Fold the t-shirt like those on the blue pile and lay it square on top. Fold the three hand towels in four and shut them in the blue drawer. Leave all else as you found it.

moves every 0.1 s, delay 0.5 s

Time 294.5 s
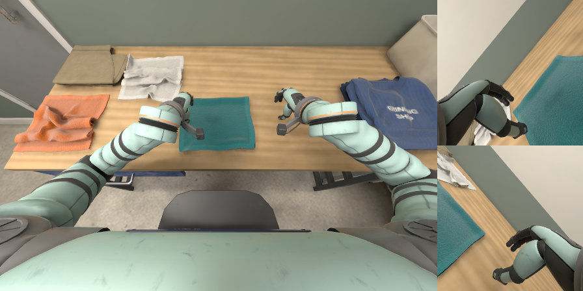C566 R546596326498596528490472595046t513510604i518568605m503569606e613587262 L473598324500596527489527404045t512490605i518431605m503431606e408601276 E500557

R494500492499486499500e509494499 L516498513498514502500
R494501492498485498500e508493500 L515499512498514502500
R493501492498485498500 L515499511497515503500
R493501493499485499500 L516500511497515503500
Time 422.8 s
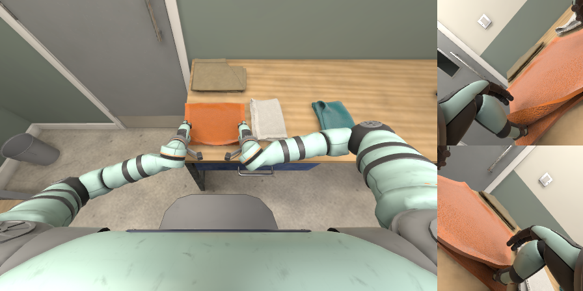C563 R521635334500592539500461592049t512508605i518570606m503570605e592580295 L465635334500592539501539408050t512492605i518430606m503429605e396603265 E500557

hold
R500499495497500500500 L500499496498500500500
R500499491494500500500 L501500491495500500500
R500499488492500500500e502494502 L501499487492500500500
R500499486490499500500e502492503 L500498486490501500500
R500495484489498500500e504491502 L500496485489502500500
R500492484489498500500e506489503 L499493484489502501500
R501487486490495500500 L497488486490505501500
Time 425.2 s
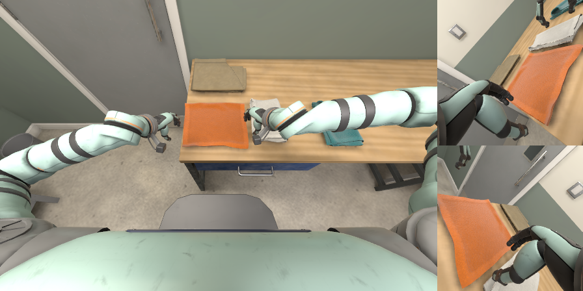C563 R527609328496599509463490592049t512508605i518570606m503570605e609547293 L456611323504599509463510408050t512492605i518430606m503429605e377578268 E500557

L501498499
B503503500
B512511499
B521520499
B524524499
L494502504 B520519499
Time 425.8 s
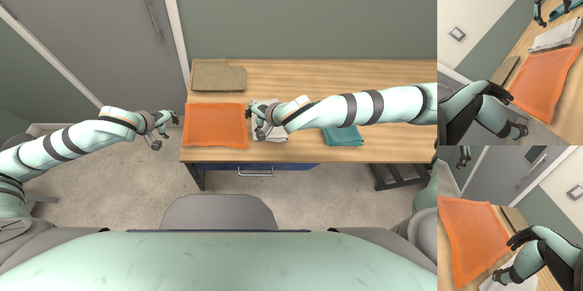C563 R528608329496600509461490592049t512508605i518570606m503570605e610545292 L455609323504599509461510408050t512492605i518430606m503429605e376577268 E500557

B510509499
hold
hold
hold
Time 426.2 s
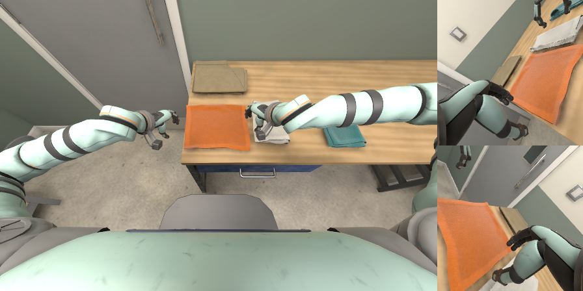C563 R527608330495599510461489592049t512508605i518570606m503570605e607546294 L454608324504599510461510408050t512492605i518430606m503429605e374577270 E500557

hold
hold
hold
hold
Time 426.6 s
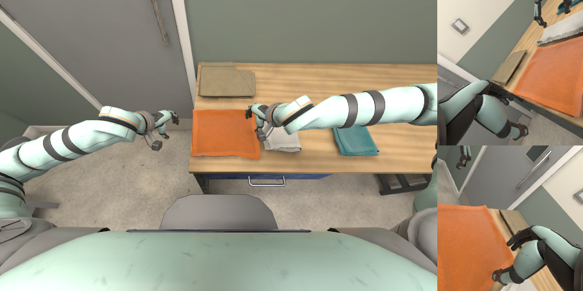C563 R529608328496600508461491592049t512508605i518570606m503570605e613545289 L456610322505600509461510408050t512492605i518430606m503429605e379576266 E500557

hold
hold
R498498502500498500500 L502498498500502500500
R493498507499496499500 L502499500500504499500
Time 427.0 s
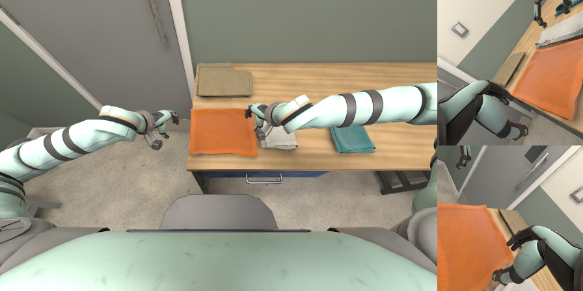C563 R527608330496599509461490592049t512508605i518570606m503570605e609546292 L455609323504599509461510408050t512492605i518430606m503429605e376577269 E500557

R489497509499493498500 L502499500501506499500
R487497511499492498500 L503498499501508499500
R485496512498490497500 L504498498501510499500
R483496514498489497500 L505498497501512499500
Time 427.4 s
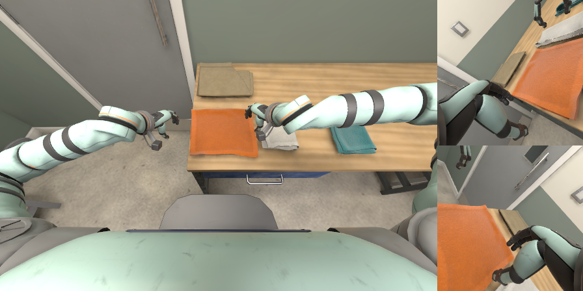C563 R528608329496599509461490592049t512508605i518570606m503570605e610545292 L455609323504599509461510408050t512492605i518430606m503429605e376577268 E500557

R482496515499488497500 L506498497501512499500
R481496516499488497500 L506498498501512498500
R480496516498488497500 L506498498501513498500
R480496515498487497500 L506498498501513499500
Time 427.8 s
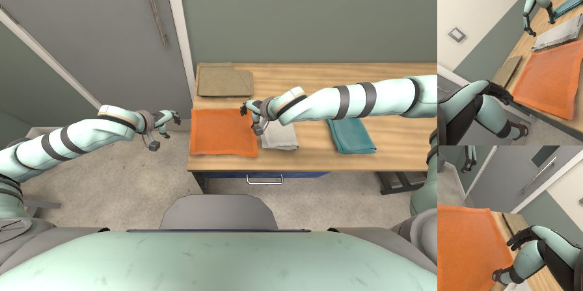C563 R523607333497600507453493588049t512508605i518570606m503570605e606544295 L456609323506599509453511412050t512492605i518430606m503429605e375576267 E500557

R480496514498487497500 L506498498501512499500
R480497514498488497500 L506498498501512498500
R480498513499488497500 L506498498501513498500
R480498512499488497500 L506498499501512499500
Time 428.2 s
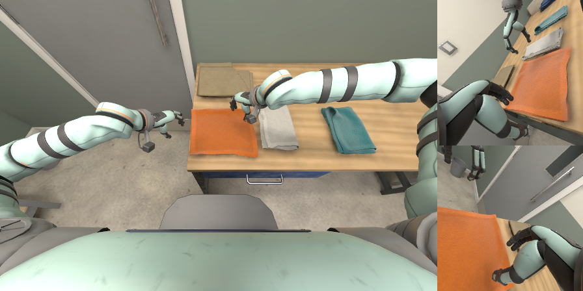C563 R515606340502600504437498578049t512508605i518570606m503570605e598541301 L459609322510599510438514423050t512492605i518430606m503429605e374574267 E500557

R479498512498488497500 L507498498501512499500
R478499511498487497500 L507498498501513498500
R478499510499487497500 L506499499501513498500
R478500510499488497500 L506499499501512499500
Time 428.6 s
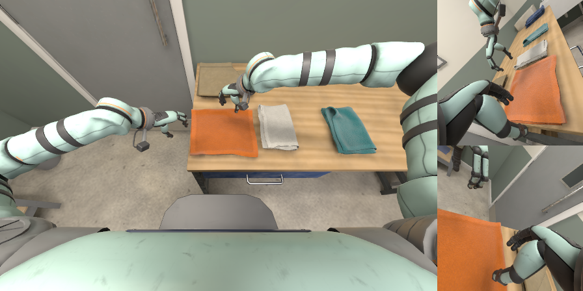C563 R506605347507600501424505564049t512508605i518570606m503570605e588539307 L462609322514599509425516436050t512492605i518430606m503429605e374571268 E500557

R478501509499488497500 L507498498501512499500
R478501508499488497500 L507498498501513498500
R477501507498487497500 L507499499501513498500
R476501507498488497500 L507499499501512499500
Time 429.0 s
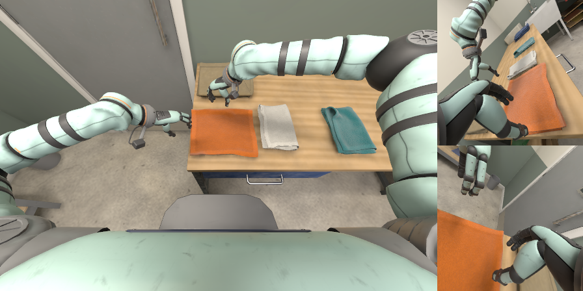C563 R497605353512599499413511548049t512508605i518570606m503570605e576541311 L464608321517598507414519452050t512492605i518430606m503429605e374570270 E500557

R477501507499488497500 L507499499501512499500
R478501506499488497500 L506499499501512499500
R481501505499490498500 L506498499501510499500
R484501504500492498500 L505498499501508499500
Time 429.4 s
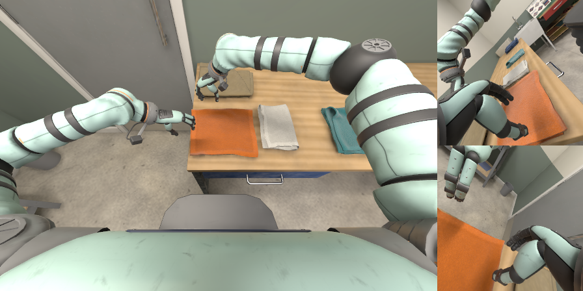C563 R487606357517599499406516530049t512508605i518570606m503570605e562545314 L467608321521598505407521470050t512492605i518430606m503429605e376570272 E500557

R488501503500494498500 L504499499500507500500
R492501500500495498500 L504498499500505500500
R498500497e466500483 L503498499501503500500
Re488500494
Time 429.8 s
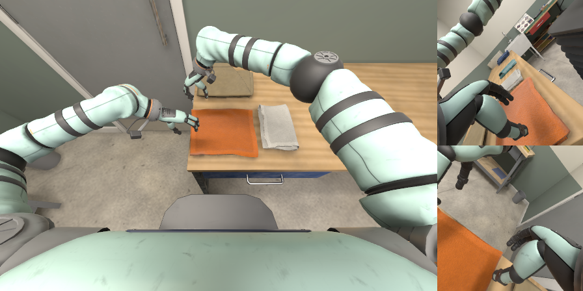C563 R476607360522598499403522511049t512508605i518570606m503570605e543550312 L470609321523597502403523488050t512492605i518430606m503429605e379572276 E500557

L501499499500500500500
hold
L501498499
hold
